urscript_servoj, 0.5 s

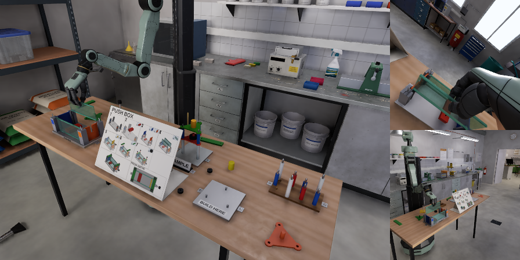R joints -28 10 109 9 -83 -13, 536 294 185, 1 0 -100, 74 68 1, 1, tips 19 45 149, 31 66 150, 9 65 150, -13 51 67. Torso joints 822. Base. Camera 260 1666 734, -24 -84 -49, -96 26 2
servoj([-0.4833, 0.1733, 1.9034, 0.1506, -1.4401, -0.2324])
rq_move(253)
set_thumb([0.019, 0.045, 0.149])
set_index([0.031, 0.066, 0.150])
set_middle([0.009, 0.065, 0.150])
set_ring([-0.013, 0.051, 0.067])
set_torso([0.822])
set_base([0.000, 0.000, 0.0000])

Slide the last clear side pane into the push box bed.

servoj([-0.4870, 0.1584, 1.8925, 0.1448, -1.4039, -0.2483])
rq_move(255)
set_thumb([0.020, 0.057, 0.145])
set_index([0.030, 0.061, 0.148])
set_middle([0.008, 0.058, 0.147])
set_ring([-0.013, 0.051, 0.068])
set_base([0.000, 0.000, -0.0001])
